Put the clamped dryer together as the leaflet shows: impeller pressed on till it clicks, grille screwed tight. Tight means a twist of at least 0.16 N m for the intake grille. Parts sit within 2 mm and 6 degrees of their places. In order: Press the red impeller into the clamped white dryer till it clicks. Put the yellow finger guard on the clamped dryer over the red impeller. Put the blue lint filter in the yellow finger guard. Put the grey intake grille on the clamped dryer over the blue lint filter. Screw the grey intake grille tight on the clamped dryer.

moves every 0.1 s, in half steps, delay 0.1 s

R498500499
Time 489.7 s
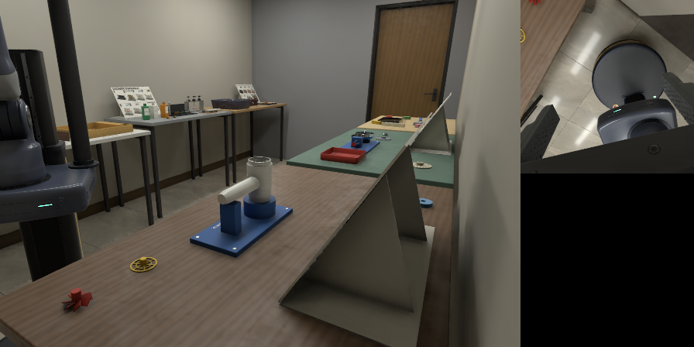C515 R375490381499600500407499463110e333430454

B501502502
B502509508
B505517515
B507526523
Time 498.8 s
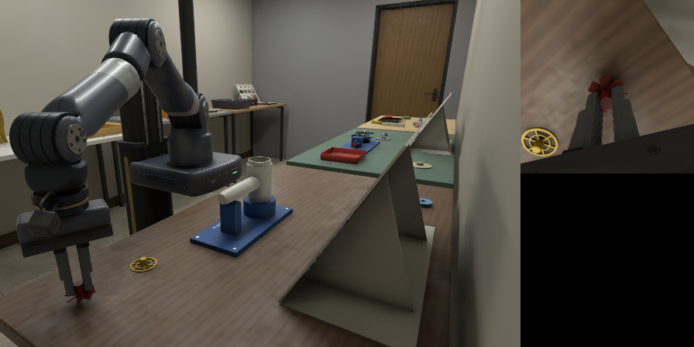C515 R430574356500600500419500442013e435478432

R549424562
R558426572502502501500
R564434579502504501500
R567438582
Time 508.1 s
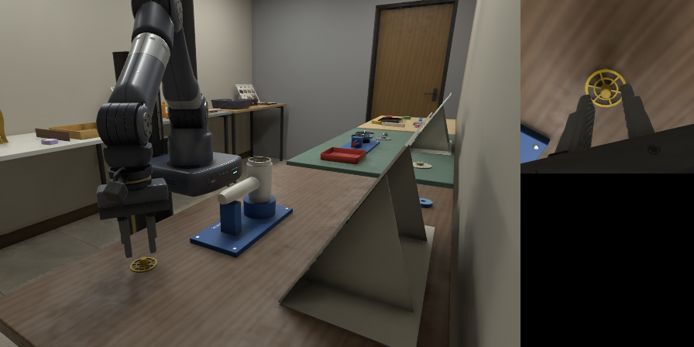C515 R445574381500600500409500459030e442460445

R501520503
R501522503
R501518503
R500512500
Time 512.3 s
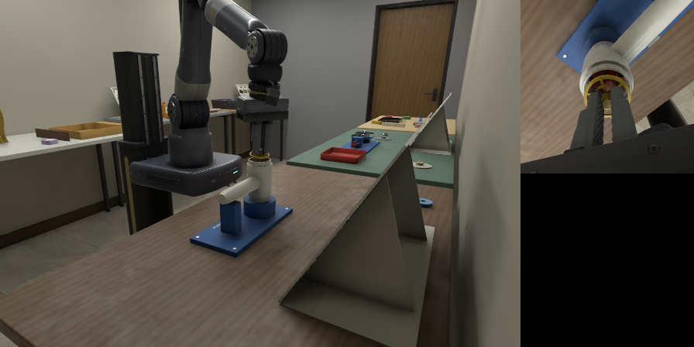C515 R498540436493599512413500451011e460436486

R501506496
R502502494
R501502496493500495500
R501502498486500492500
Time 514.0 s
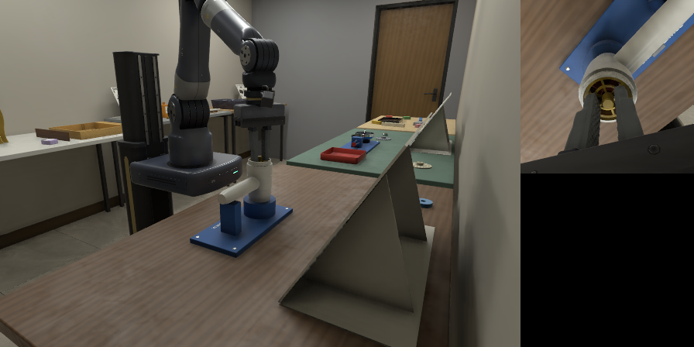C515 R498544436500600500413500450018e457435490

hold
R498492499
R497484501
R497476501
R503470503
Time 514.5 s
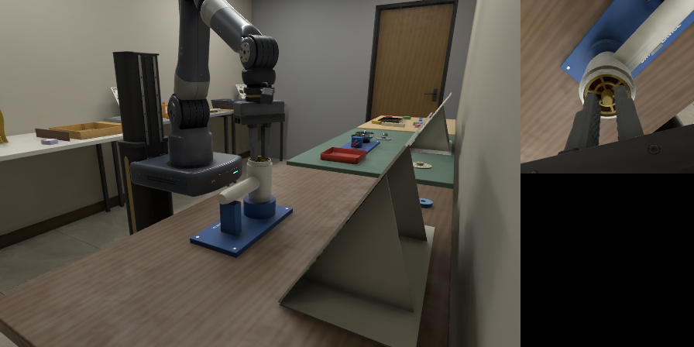C515 R498542436500600501413500451018e456434491

R523466518498498499500
R549466534498498499540
R579466544498496499540
R602470546498494499540
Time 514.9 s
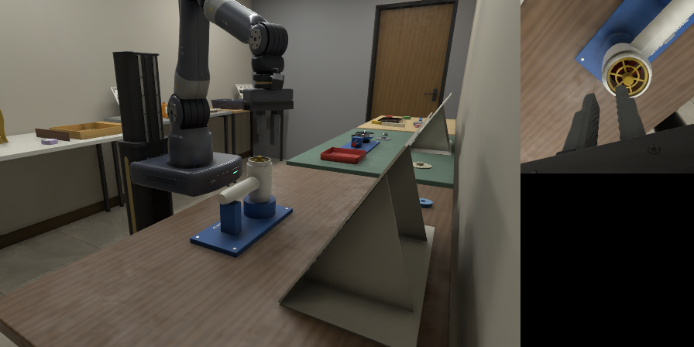C515 R506534441500600499414500449025e455433495

R611480541499494497536
R620486539499492497500
R623496531499492497500
R623506525497490497500
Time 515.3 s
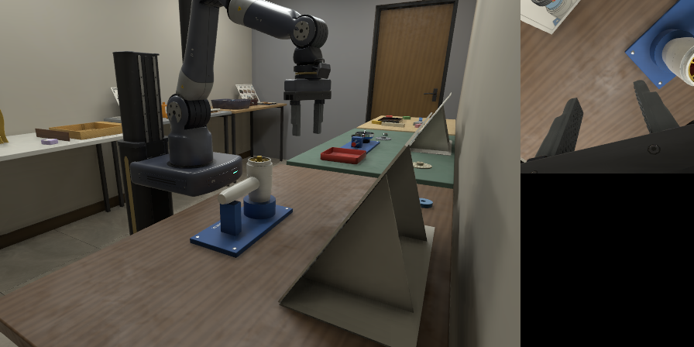C515 R531530450501600497417499445061e465435495

R626514519497490497500
R621520515498490495500
R624528512498490495500
R619534510496488494500
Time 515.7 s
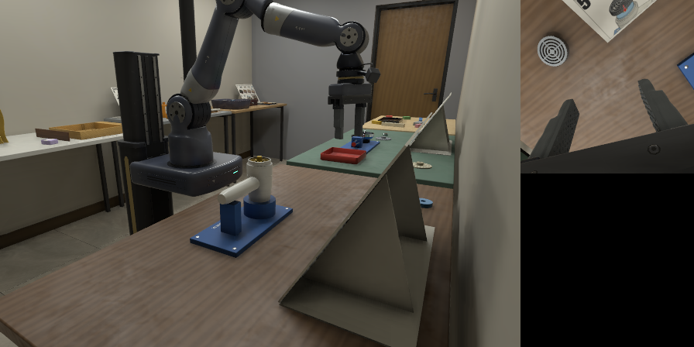C515 R558534454503600495421500439065e482443491

R617542509495488496500
R614548506497490497500
R613558503498490495500
R603566502498490495500
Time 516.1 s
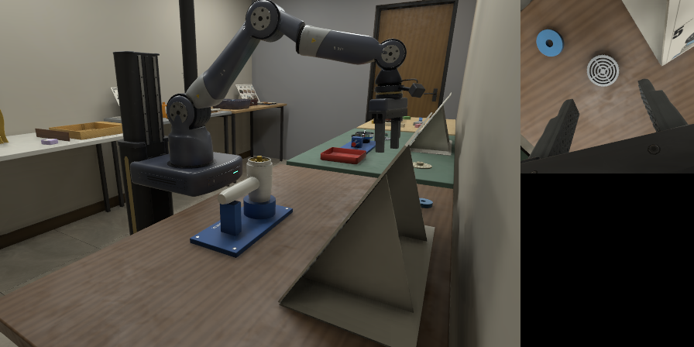C515 R584543456505600493426499433065e502459489

R598580502498492495500
R585586501496492494500
R564584501497492497500
R548578499497494497500
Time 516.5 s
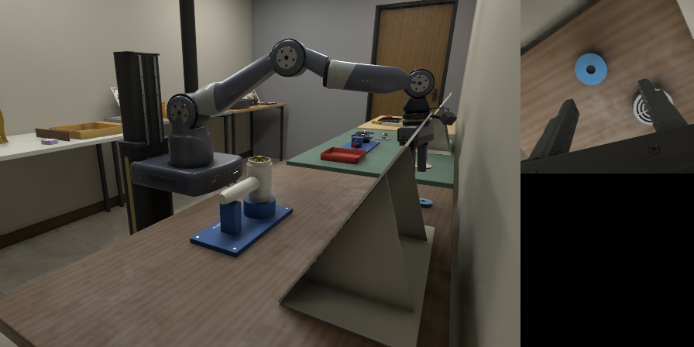C515 R605561457508599492431500428065e519483487

R529562496498496495500
R513544499499496497500
R504520500
hold
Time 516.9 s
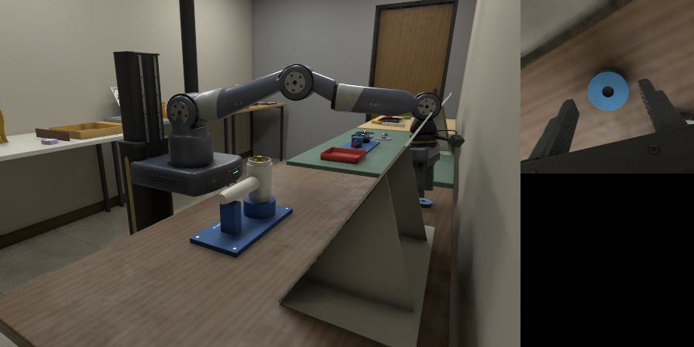C515 R611573457510599491433500426065e525499487

hold
hold
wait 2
R496496499
R494496498
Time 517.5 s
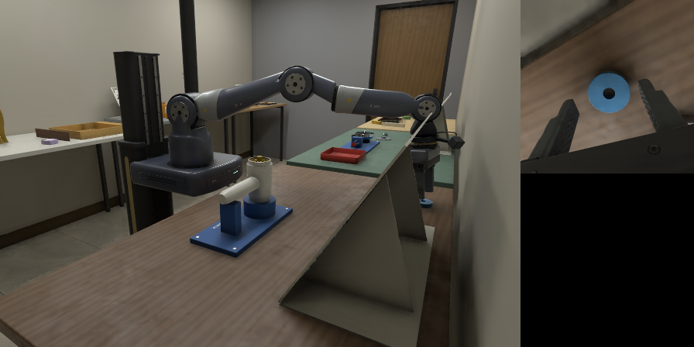C515 R611574457510599491433500426065e525500487

hold
hold
hold
R498506499
R497514501
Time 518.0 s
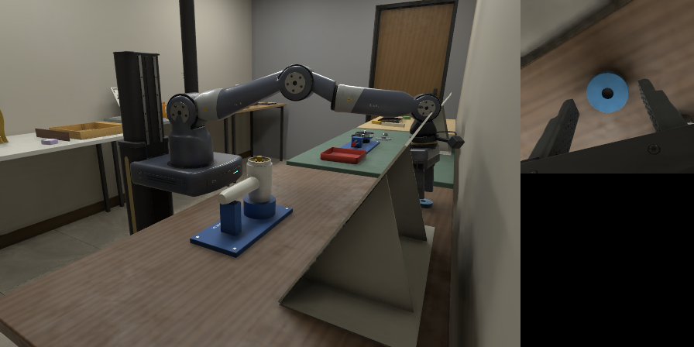C515 R610573457510599491433500426065e525499487

R497520501
R498518499
R496516499
R496510499
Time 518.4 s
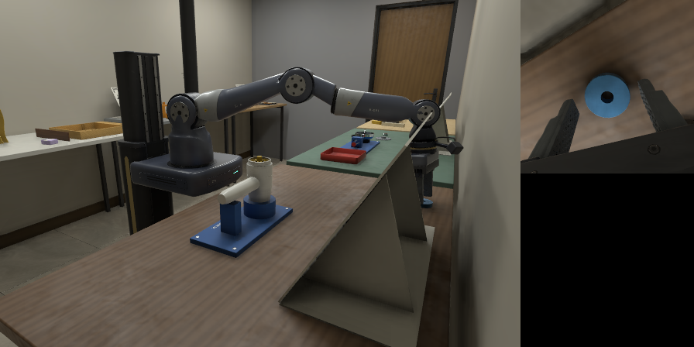C515 R610577457510599491433500426065e525501487

R498504499
hold
hold
R497498501500500500460
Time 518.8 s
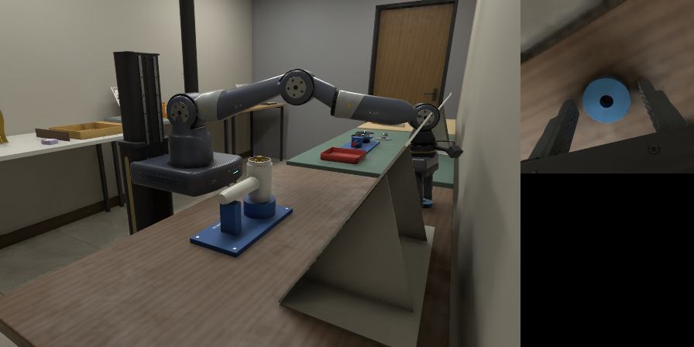C515 R610579457510599491433500426065e525502486

R497498501500500500460
R497498501501500498460
R496498499501500498460
R496496499500500500490
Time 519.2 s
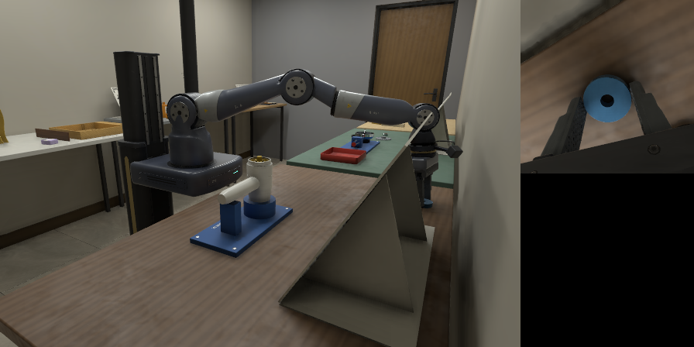C515 R610579457510599491433500426047e525501487

R498498499500500500490
R498498499500500500490
hold
hold
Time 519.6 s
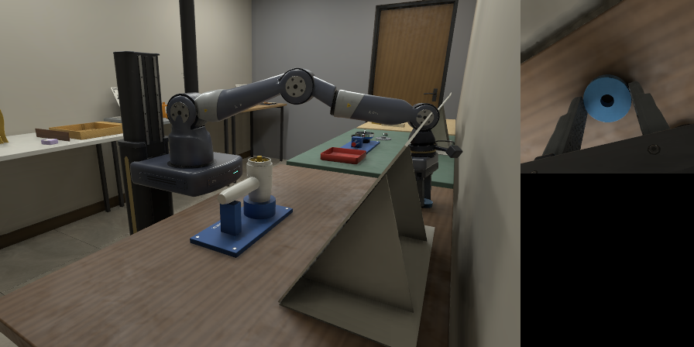C515 R610579457510599491433500426046e525501486

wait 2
R489478500
R479456498502500501500
R460430497501502503500
R441416496503502503500
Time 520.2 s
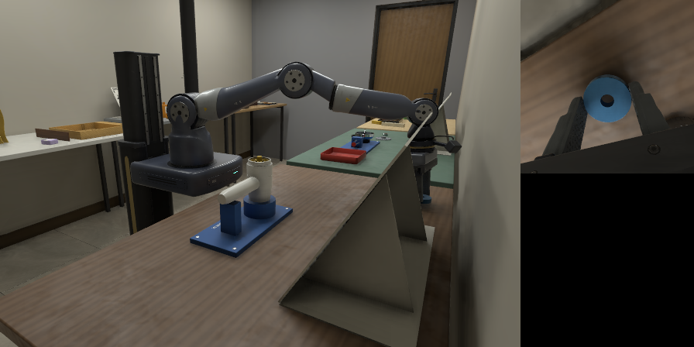C515 R608574457510599491433500426046e524496486

R420406496503502503500
R405414495504504506500
R393418494504504506500
R386428494506504507500
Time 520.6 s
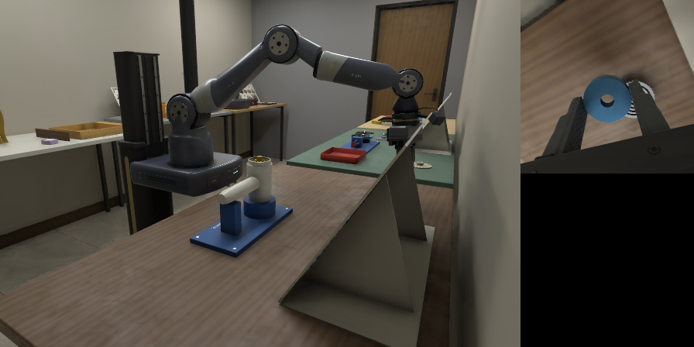C515 R593556456508599493432500427046e512471487

R382434494506504507500
R381442492506504507500
R376450488506504507500
R375456485506504507500
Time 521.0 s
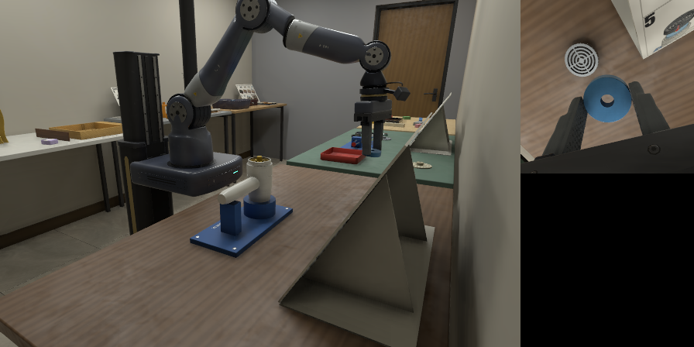C515 R568542455504600497429500429046e494451489

R373462485506504507500
R372470480506504507500
R373478474506504507500
R371484469504504506500
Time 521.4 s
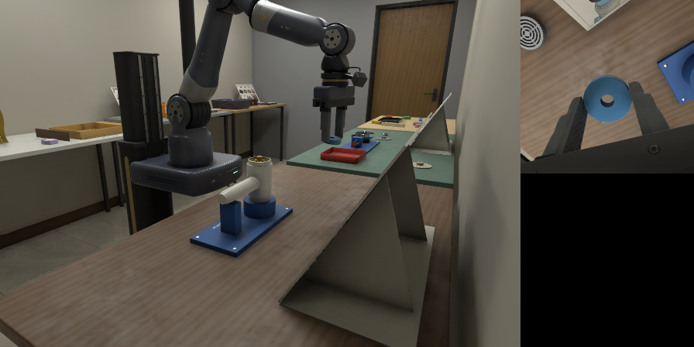C515 R541534451500600501427501431046e475440491

R373494463504504506500
R378504456504504506500
R392512453504504506500
R412516457502502505500
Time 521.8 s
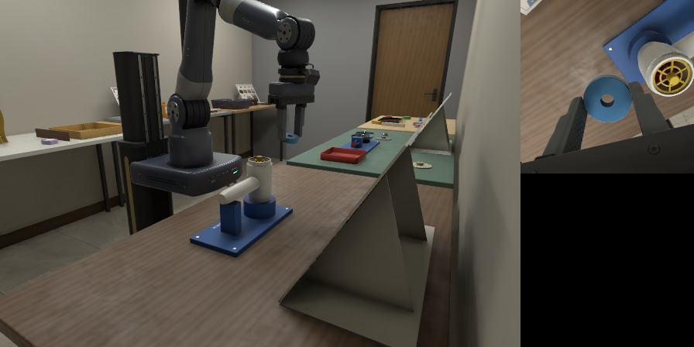C515 R513532444497600505425501434046e461435493

R438518465
R460514471501502503500
R480508486
hold
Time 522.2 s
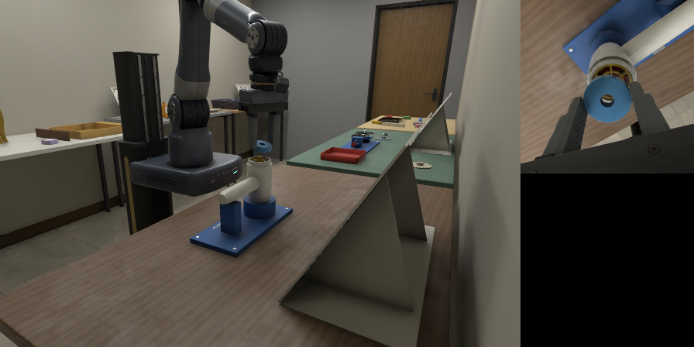C515 R499536436495600507424500435046e457435490

hold
hold
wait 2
R502500501
hold
